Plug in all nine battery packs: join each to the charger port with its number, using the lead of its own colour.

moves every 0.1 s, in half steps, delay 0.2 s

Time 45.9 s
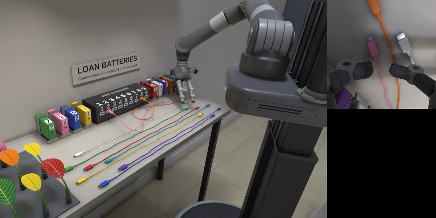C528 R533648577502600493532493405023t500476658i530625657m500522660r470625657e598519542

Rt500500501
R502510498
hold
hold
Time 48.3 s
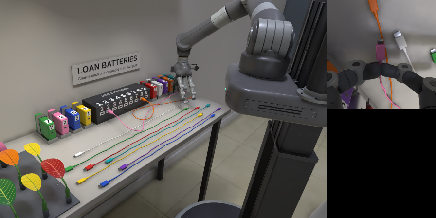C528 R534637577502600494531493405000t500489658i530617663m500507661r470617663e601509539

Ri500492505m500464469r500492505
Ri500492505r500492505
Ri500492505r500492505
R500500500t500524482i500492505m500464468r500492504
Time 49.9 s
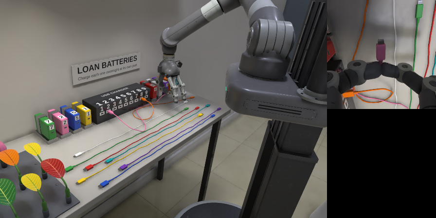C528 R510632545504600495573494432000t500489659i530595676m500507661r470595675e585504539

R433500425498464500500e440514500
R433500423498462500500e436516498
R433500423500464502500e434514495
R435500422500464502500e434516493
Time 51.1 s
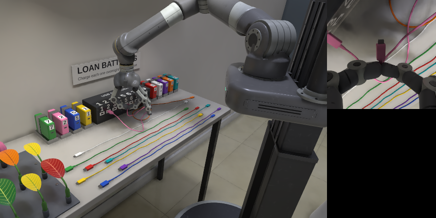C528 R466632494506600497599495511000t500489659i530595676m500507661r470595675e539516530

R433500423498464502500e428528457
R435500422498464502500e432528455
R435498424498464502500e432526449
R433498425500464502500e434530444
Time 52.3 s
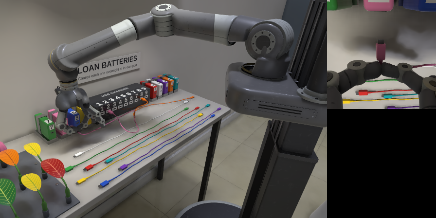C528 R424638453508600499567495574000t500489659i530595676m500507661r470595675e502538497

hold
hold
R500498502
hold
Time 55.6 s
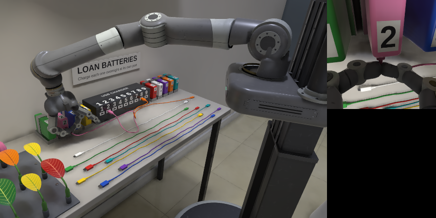C528 R418641459518598509569481569000t500489660i530608669m500507662r470608669e494542482

R489500514502502502500t500510493
Rm500483489
R490498512t500511492m500482488r500501499
R494498510502498500500i500501499m500481488r500502498
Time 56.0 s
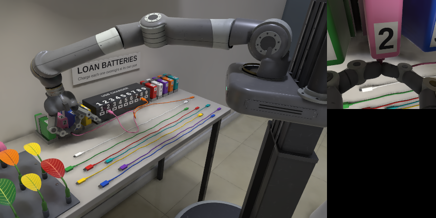C528 R418641459518598509571481568000t500489660i530612667m500507662r470612667e494542482

R500498506502496500500
R502500502500496500500t500512492i500500499m500480487r500498501
R504500498500496500500t500513491i500498501m500480486r500496503
R504500498i500497502m500479486
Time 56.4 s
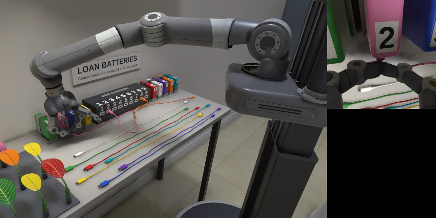C528 R418641459518598510569481570000t500489660i530612667m500507662r470613666e495542483

Ri500497502m500478485r500497502
Rt500514490m500478484
hold
Ri500499501m500477484r500499500
R502500498t500508492i500503498m500485488r500503498
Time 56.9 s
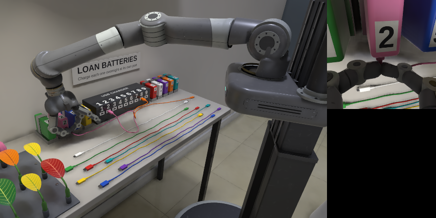C528 R418641459517598510568480570000t500489660i530609669m500507662r470609669e495541483

R500500500t500497496i500510493m500502495r500511492
Rt500489500i500515489m500513498r500514490
R500496498t500487501i500512490m500516500r500512490
R506480494t500490501r500507494
R516462493m500505501
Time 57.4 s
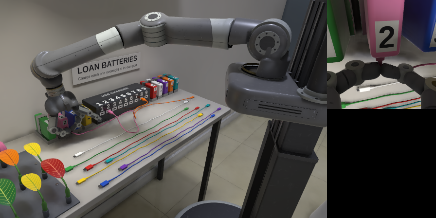C528 R418641459518598510568480570007t500483658i530621660m500513659r470620661e495541483

R532448503500506502500t500499499i500503497m500501500e522456547
R551448518498512502500i500503497
R568466545498520500500i500503497
R577488565498526500500
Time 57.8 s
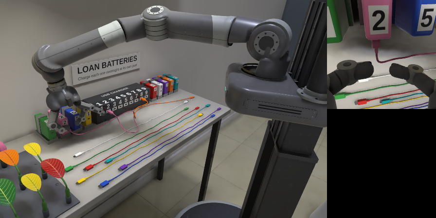C528 R424632458516598510571481568022t500476658i530620661m500522660r470624657e499532492

R581500573498528500500i500506495e565470588
R581500575498528500500e569478583
R581500577498530500500i500505496e573474575
R581502575500530500500i500503497e577470567
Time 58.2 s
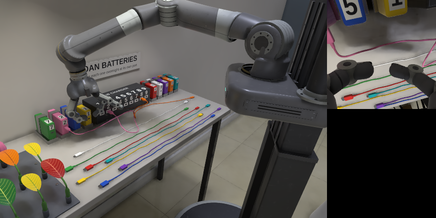C528 R440629472516599506582483554022t500476657i530620661m500522660r470625657e513524512

R581502575500528500500e578472561
R581500575500528500500e582474557
R579500575500528500500e582480551
R579500573500528500500e584478545
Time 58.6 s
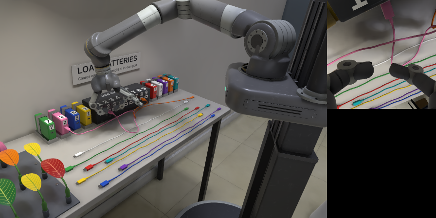C528 R458630489515599502593485535022t500476657i530624657m500522660r470625657e531518526

R579500573500528502500e586476539
R579500573500528502500e589478535
R579500573500528500500e587482529
R579500573502528500500e587482523
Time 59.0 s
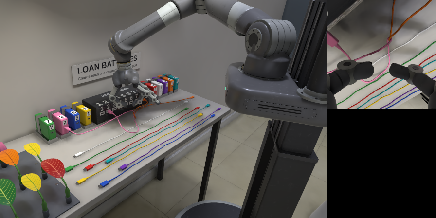C528 R475630505513599499598487514022t500476657i530625657m500522660r470625657e550513535

R579500573502528502500e585482517
R579500573500528502500e587482513
R579500573500528502500e584486509
R579502573502528500500e582488505
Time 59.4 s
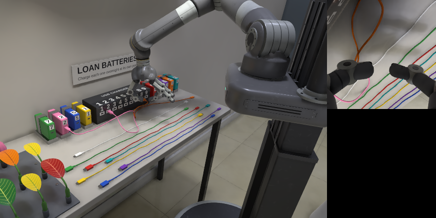C528 R493630521511599497599489492022t500476657i530625657m500522660r470625657e570509539

R579500575502528500500e582490501
R579500573502528502500e578490497
R579500573502528502500e574490493
R579500571502528500500e570492491
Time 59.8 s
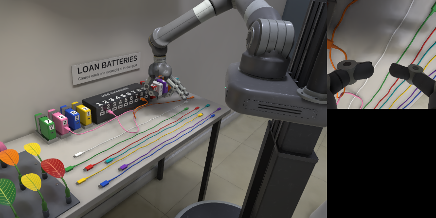C528 R510630537509599495595490470022t500476657i530625657m500522660r470625657e589507540

R579500573502528500500e566496489
R577502573502528502500e562498488
R575506569502526502500e554500488
R564514562502522500500e544508492
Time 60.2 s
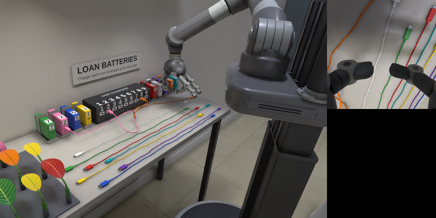C528 R527630554507600495586492450022t500476657i530625657m500522660r470625657e604506537

R542526538502514500500e524520501
R521534519502508500500e506524506
R506524506e500514504
R500506500
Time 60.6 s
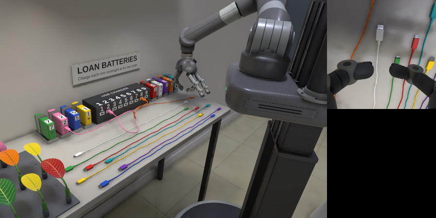C528 R539634565505600495579493439022t500476657i530625657m500522660r470625657e610509537

hold
hold
hold
hold
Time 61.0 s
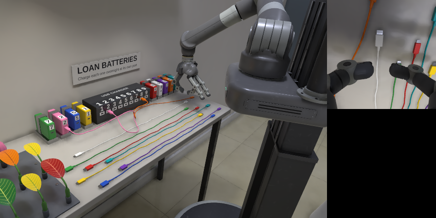C528 R540636565505600495578493438022t500476657i530625657m500522660r470625657e610510537

hold
R502500498
hold
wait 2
R498514502500502500500
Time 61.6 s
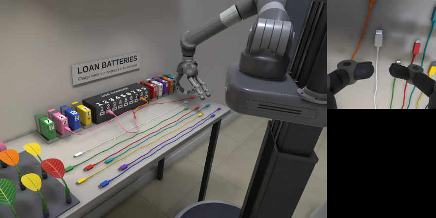C528 R540636565505600495578493438022t500476657i530625657m500522660r470625657e610510537

R496530502500504500500
R496544502500504500500
R496550502500504500500e490540512
R498548500
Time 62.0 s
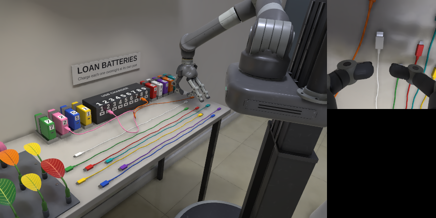C528 R539642565505600495577493436022t500476657i530625657m500522660r470625657e608513538

R500542500
R500530500
R500522498
R500512498
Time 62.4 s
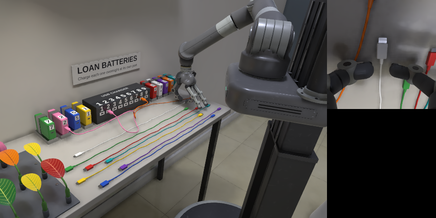C528 R539651566505600495576493435022t500476657i530625657m500522660r470625657e607520540

R500504500
hold
Rt500499501
Rt500503501m500496500
Rt500504501m500495500
Rm500495500
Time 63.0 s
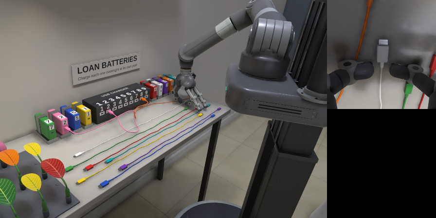C528 R539653565505600495576493435022t500477657i530625657m500522660r470625657e607521541

Rt500504500m500495500
Rm500495500
Rt500503500m500495500
Rt500503500m500495500
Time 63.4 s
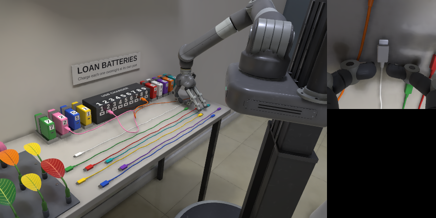C528 R539653566505600495576493435011t500481658i530625657m500515660r470625657e607521541

Rt500504500m500495500
Rt500504500m500495500
Rt500504500m500495500
R500498500t500504500m500495500
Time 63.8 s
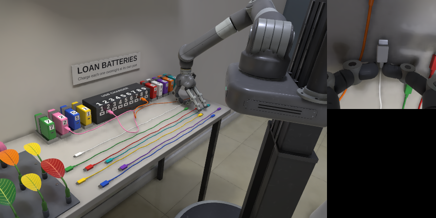C528 R539653565505600495576493435002t500484658i530625657m500510660r470625657e607521541

R500486500t500502499i500499501m500494497r500499501
R500472500t500503498i500497503m500494496r500497503e506484496
R500456500t500504498i500495504m500493496r500495504e512472492
R502444498m500493496r500495505e510464490
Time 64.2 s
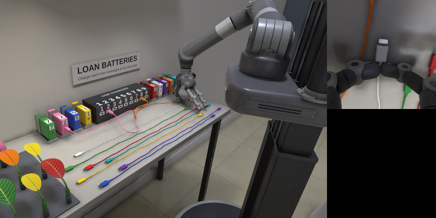C528 R539651566505600495576493435000t500486658i530624657m500507661r470624657e607519540

R506438496t500505497i500497503m500492495r500495504e513454485
R512438492i500496503m500491495r500496503e517456483
R512450490
R510466492t500506497m500490494r500498502
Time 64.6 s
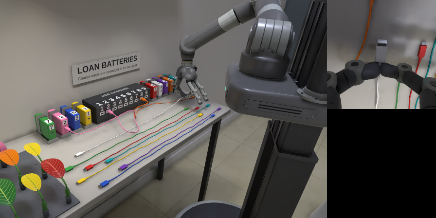C528 R540638565505600496576493435000t500486658i530620661m500507661r470618663e611510537

R504484496t500507496i500498502m500489493r500498501
R502494500
Ri500497502m500488492r500499500
R500500500t500508496i500499500m500487492r500499501
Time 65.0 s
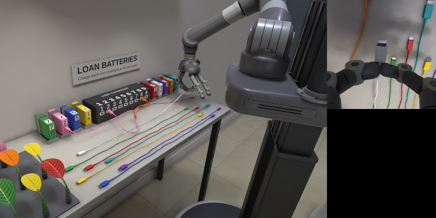C528 R542632563505600495576493435000t500487658i530616664m500506661r470615665e612506535

hold
Rt500509495i500499501m500485491r500498502
hold
R494500494500492500500t500510494i500497502m500484489r500498501
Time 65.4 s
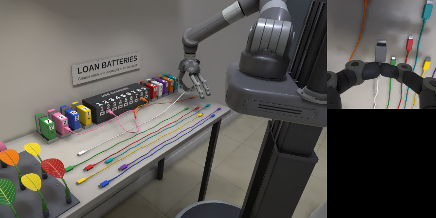C528 R542632563505600495576493435000t500487658i530614665m500506661r470614666e612506535

R487500486500482500500m500483489
R479500479500470500500t500511493i500498501m500482488r500498501
R473500471500460502500e494514506
R467500467498454502500t500512493i500498501m500481487r500498501e492520508
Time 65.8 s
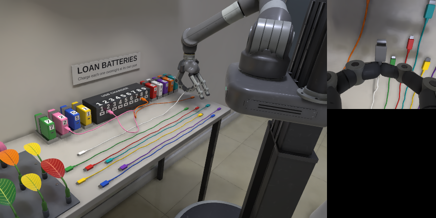C528 R540632562506600496582493443000t500487658i530611667m500506661r470611667e611506536

R467500465498450502500e488518508
R465500465498450502500t500513492i500498501m500479486r500498501e484516509
R467500465498452502500e484516509
R467500465498452502500t500514491i500499501m500478484r500499501e484516509
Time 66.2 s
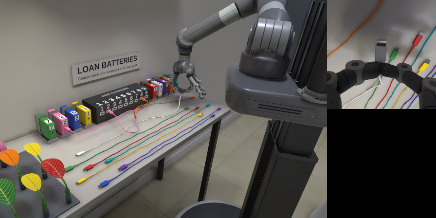C528 R533632554506600497597494476000t500487658i530609669m500506661r470609669e609510537

R465500467498450500500e482516509
R465498467498450500500t500515490i500498501m500476483r500498501e480518509
R465500465498452502500e480518509
R467500465498452502500t500516490i500498501m500475482r500498501e478516509
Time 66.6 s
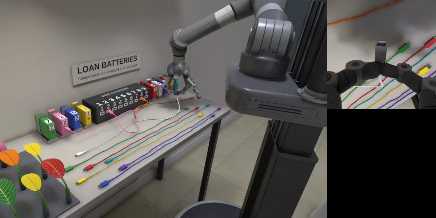C528 R525632547506600498599494514000t500487658i530608669m500506661r470608669e605513539

R467500465498450500500e476518509
R465500465498450500500t500517489i500498501m500474480r500498501e474522509
R463502469498452500500e472522509
R453512484498458500500t500518488i500498501m500472479r500498501e456526510
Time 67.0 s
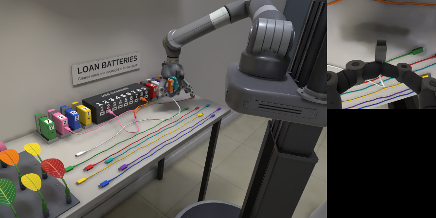C528 R518632539506600498586495550000t500487659i530606670m500506662r470606670e600517541

R444524502498466500500e452538512
R445532520500480500500t500519487i500498501m500471477r500498501e452542510
R453534532500492500500e456540508
R463528531t500520486i500498502m500470475r500498502
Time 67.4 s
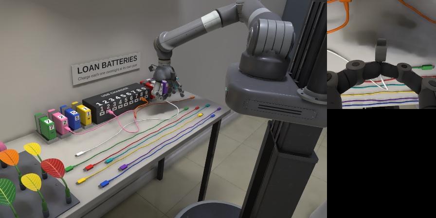C528 R507636537507600499568496573000t500487659i530604671m500506662r470604671e589525543

R471522525
R484514513t500520485i500498501m500468474r500498501
R494504504
Rt500521485i500498501m500467473r500498501
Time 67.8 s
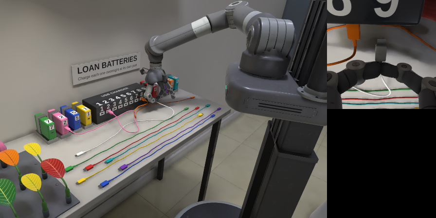C528 R499642543508600499566496575000t500488659i530602673m500506662r470602673e583530544

hold
Rt500522483i500498501m500466471r500498501
R496500504
R488500510t500523483i500498501m500465470r500498501
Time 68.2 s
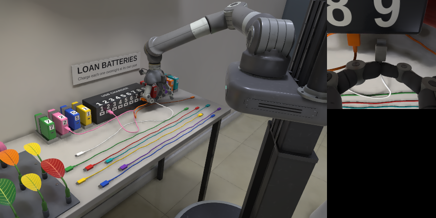C528 R499642544507600499567496574000t500487659i530600674m500506662r470600674e583530544

R486500511
R490500508t500524482i500498501m500464468r500498501
R492500508502500502500
R490500508t500525481i500498501m500463466r500498501
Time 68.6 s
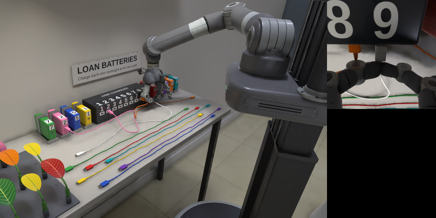C528 R497642546507600499567496574000t500488659i530598675m500506662r470598675e581531544

R490498508500502500500
R490496508500504500500e496508500
R490496512500508500500e496506500
R491496514502510500500
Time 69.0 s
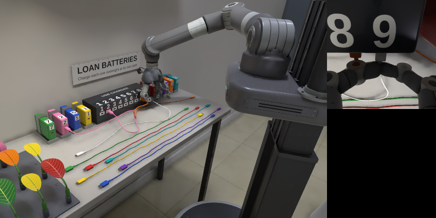C528 R495642547507600499567496574000t500488659i530596676m500506662r470596676e580532544

R490496512502506500500
hold
hold
hold
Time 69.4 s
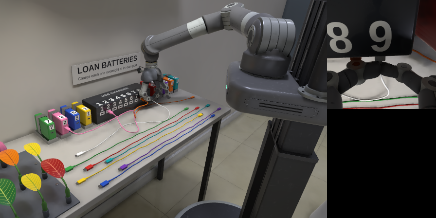C528 R494641548507600499570496571000t500488660i530596676m500506662r470596676e579531544

R490498512502504500500t500525480i500499500r500499500
R489498516502508500500
R487498517
R487498519
